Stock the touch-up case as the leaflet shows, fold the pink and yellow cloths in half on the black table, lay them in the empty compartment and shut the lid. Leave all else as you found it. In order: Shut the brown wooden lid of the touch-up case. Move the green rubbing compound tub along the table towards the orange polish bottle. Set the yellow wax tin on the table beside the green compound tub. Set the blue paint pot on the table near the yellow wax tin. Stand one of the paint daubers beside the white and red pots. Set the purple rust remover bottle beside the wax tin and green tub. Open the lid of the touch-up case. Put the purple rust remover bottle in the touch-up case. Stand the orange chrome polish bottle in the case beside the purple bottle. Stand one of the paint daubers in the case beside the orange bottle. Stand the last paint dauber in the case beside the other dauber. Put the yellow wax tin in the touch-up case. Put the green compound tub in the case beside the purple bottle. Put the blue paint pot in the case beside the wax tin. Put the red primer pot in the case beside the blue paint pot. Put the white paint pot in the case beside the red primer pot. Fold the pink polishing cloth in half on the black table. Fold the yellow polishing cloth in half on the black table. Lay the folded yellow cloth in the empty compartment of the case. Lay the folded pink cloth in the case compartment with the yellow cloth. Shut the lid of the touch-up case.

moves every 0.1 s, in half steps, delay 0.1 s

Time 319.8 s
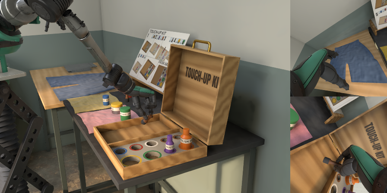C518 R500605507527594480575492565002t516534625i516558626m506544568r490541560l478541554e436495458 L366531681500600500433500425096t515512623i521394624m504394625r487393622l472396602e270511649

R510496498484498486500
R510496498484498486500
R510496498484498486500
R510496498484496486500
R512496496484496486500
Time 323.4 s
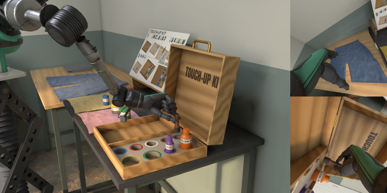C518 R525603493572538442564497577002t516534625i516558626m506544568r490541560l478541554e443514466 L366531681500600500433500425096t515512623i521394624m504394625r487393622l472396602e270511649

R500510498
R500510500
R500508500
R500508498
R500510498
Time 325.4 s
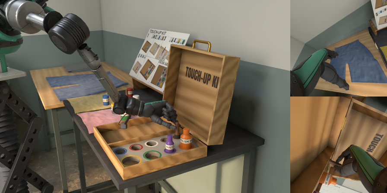C518 R525611493572538442564497577002t516534625i516558626m506544568r490541560l478541554e443520469 L366531681500600500433500425096t515512623i521394624m504394625r487393622l472396602e270511649

R500508500
R500506500
hold
hold
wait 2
Rt501505499i501495498
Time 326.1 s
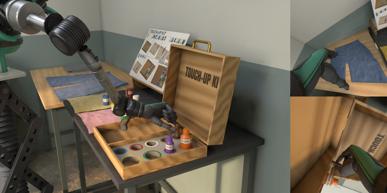C518 R525612493572538442564497577002t516534625i516558626m506544568r490541560l478541554e443521469 L366531681500600500433500425096t515512623i521394624m504394625r487393622l472396602e270511649

Rt500502500i500498500
Rt500499500i500501500
Rt500499500i500501500
Rt500498500i500502500
Rt500498500i499503500
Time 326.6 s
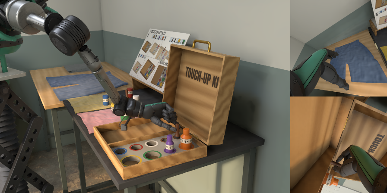C518 R525612493572538442564497577004t516532625i516559626m506544568r490541560l478541554e443521469 L366531681500600500433500425096t515512623i521394624m504394625r487393622l472396602e270511649

Rt500495499i499507499m500500501r500500501l500500501
Rt500490499i499511499m500499503r500500502l500499502
Rt500493500i500509500m500499504l501498503
Rr500500502l501499503
Ri500501500m500500502r500500502
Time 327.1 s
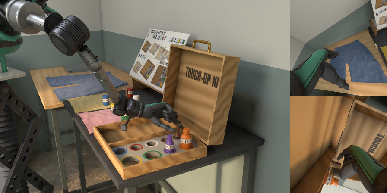C518 R525612493572538442564497577019t515523625i515571626m506543572r490541562l479539557e443521469 L366531681500600500433500425096t515512623i521394624m504394625r487393622l472396602e270511649

Rm500500502r500500502l500500502
Rr500500502
hold
Ri500499500m500501501r500499501
Rr500499501
hold
R498498500
R496488502
R494476504
R490458508
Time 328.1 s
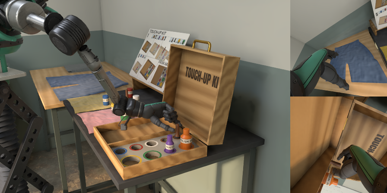C518 R525611493572538442564497577019t515523625i515570626m506544574r490540566l478539559e443520469 L366531681500600500433500425096t515512623i521394624m504394625r487393622l472396602e270511649

R484446514
R473444523504502502500
R465450533508504506500
R457460543514508510500
R450470551520510513500
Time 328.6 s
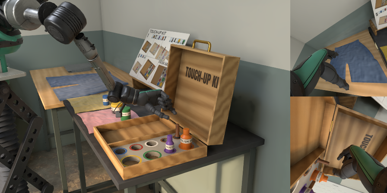C518 R519599498571541442565496576019t515523625i515570626m506544574r490540566l478539559e442510465 L366531681500600500433500425096t515512623i521394624m504394625r487393622l472396602e270511649

R446478554522512515500
R444482556522512515500
R446480556522512515500
R446480554522510515500
R446482554522510515500
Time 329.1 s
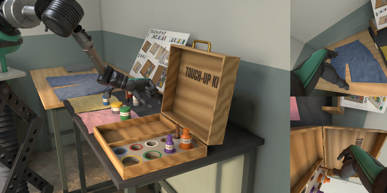C518 R505594512559559445573491568019t515523625i515570626m506544574r490540566l478539559e441506463 L366531681500600500433500425096t515512623i521394624m504394625r487393622l472396602e270511649

R444482556522512515500
R448482558522512517500
R452486559522512517500
R458490563520510515500
R464496567518510513500
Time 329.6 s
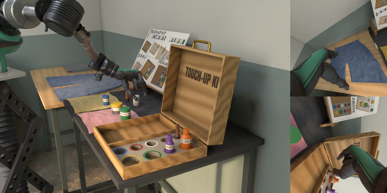C518 R491590527544576453580489558019t515523625i515570626m506544574r490540566l478539559e442507465 L366531681500600500433500425096t515512623i521394624m504394625r487393622l472396602e270511649

R474500571518510511500
R480502575518508511500
R482504577518508513500e519540541
R482504577516508512500e521536549
R484504578516508510500
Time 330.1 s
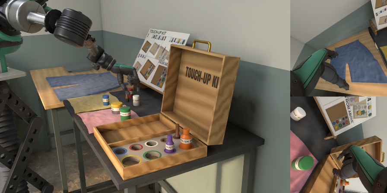C518 R484591546532587463586490550019t515523625i515570626m506544574r490540566l478539559e446517472 L366531681500600500433500425096t515512623i521394624m504394625r487393622l472396602e270511649

R482506577518508511500
R482506577518508511500
R482504577518508511500
R482504577516508510500
R482506575516508512500
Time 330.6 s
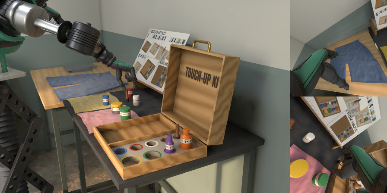C518 R479592567521594474590492542019t515523625i515570626m506544574r490540566l478539559e450527486 L366531681500600500433500425096t515512623i521394624m504394625r487393622l472396602e270511649

R482506575518508513500
R484506576518510511500
R484510576516508510500
R486516576516508508500
R490522574514506506500
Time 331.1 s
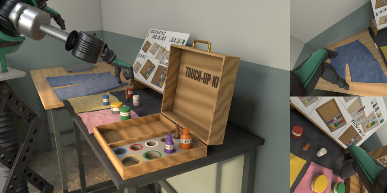C518 R474594587509599487594496533019t515523625i515570626m506544574r490540566l478539559e450535500 L366531681500600500433500425096t515512623i521394624m504394625r487393622l472396602e270511649

R494530574510504506500e490522562
R496534572508504506500
R496534570510504504500
R496532564510504504500
R496526554508502504500
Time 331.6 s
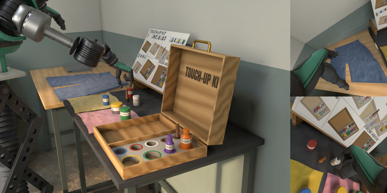C518 R472602607503600495596499529019t515523625i515570626m506544574r490540566l478539559e447542516 L366531681500600500433500425096t515512623i521394624m504394625r487393622l472396602e270511649

R499518538504502502500
R499512524504502500500
R500506512
hold
R500498500500500500500
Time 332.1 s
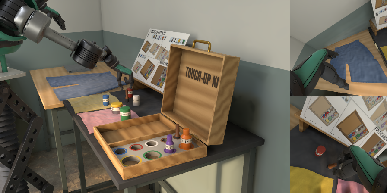C518 R471607616500600500596500527019t515523625i515570626m506544574r490540566l478539559e444545524 L366531681500600500433500425096t515512623i521394624m504394625r487393622l472396602e270511649

hold
R500500500
R500504498
R500506498
R502510498
R502516498
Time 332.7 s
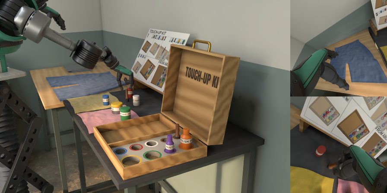C518 R471608616500600500596500527019t515523625i515570626m506544574r490540566l478539559e444545524 L366531681500600500433500425096t515512623i521394624m504394625r487393622l472396602e270511649

R500520496
R500520496
R500518498
R502516498
R500512500
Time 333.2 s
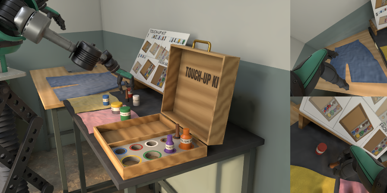C518 R471612615500600500596500527019t515523625i515570626m506544574r490540566l478539559e443546525 L366531681500600500433500425096t515512623i521394624m504394625r487393622l472396602e270511649

R500508500
hold
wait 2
Rt500506500i500494500
hold
Rt500506500i500494500
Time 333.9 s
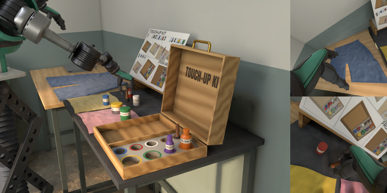C518 R471614615500600500596500527017t515524625i515569626m506544574r490540566l478539559e442547525 L366531681500600500433500425096t515512623i521394624m504394625r487393622l472396602e270511649

Rt499505500i500494500
Rt499505500i500494500
Rt500505500i501493500
Rt500506500i501493500
Rt500502499i500497499
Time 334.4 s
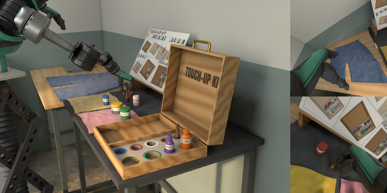C518 R471614615500600500596500527004t515533625i516559626m506544574r490540566l478539559e442547525 L366531681500600500433500425096t515512623i521394624m504394625r487393622l472396602e270511649

Rt501506497i501493497m500500498r500500499l501500499
R500500500500500502500t501509497i501492497m500500497r500500497l501500497
Rm500500497
Rm500500497r500500497l501500497
Ri501492497m500500497r500500497
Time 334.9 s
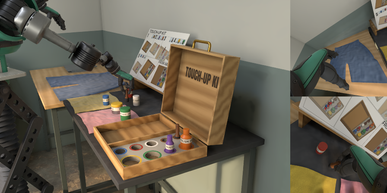C518 R471614615500600500596501527002t515534624i516558626m506544572r490540563l479539557e442547525 L366531681500600500433500425096t515512623i521394624m504394625r487393622l472396602e270511649

Rm500500497l500500498
Rm500500497r500500497l500501498
hold
Rm500500497r500501498l500501499
R500494498
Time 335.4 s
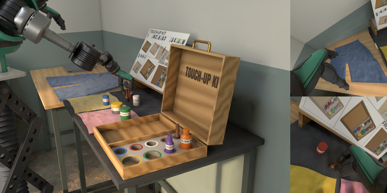C518 R471614615500600500596501527002t515534624i516558625m506544567r490540559l479540554e442547525 L366531681500600500433500425096t515512623i521394624m504394625r487393622l472396602e270511649

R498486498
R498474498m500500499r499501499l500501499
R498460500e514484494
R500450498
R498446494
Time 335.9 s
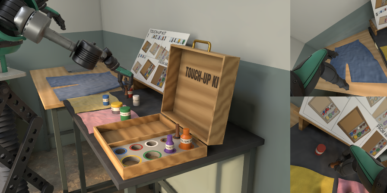C518 R471608615500600500596500527002t515534624i516558625m507544565r490541558l478541552e444545524 L366531681500600500433500425096t515512623i521394624m504394625r487393622l472396602e270511649

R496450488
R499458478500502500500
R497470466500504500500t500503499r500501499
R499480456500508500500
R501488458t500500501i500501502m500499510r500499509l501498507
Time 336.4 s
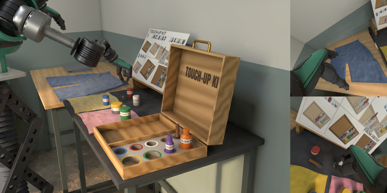C518 R471597610500600500597500525000t515540623i517552624m507544565r490542557l478541552e447542518 L366531681500600500433500425096t515512623i521394624m504394625r487393622l472396602e271511649

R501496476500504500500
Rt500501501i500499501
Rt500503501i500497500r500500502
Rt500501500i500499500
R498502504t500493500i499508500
